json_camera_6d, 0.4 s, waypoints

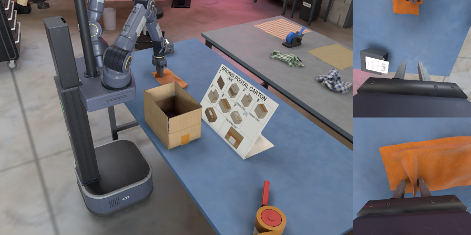R -108 -281 2106, -1 79 61, 50 53 -69, 35. L -230 -554 2142, 0 79 61, -88 29 -38, 31. Base. Camera 1083, 1 -79 -61
{"right": {"position": [-0.108, -0.281, 2.106], "rotation": [0.868, -0.299, 0.396, 0.496, 0.532, -0.686], "gripper": 0.035}, "left": {"position": [-0.230, -0.554, 2.142], "rotation": [0.478, 0.539, -0.694, -0.879, 0.293, -0.377], "gripper": 0.031}, "base": [0.000, 0.000, 0.000]}

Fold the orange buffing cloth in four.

{"right": {"position": [-0.109, -0.275, 2.109], "rotation": [0.868, -0.299, 0.396, 0.496, 0.532, -0.686], "gripper": 0.035}, "left": {"position": [-0.230, -0.554, 2.142], "rotation": [0.478, 0.539, -0.694, -0.879, 0.293, -0.377], "gripper": 0.031}, "base": [0.000, 0.000, 0.000]}
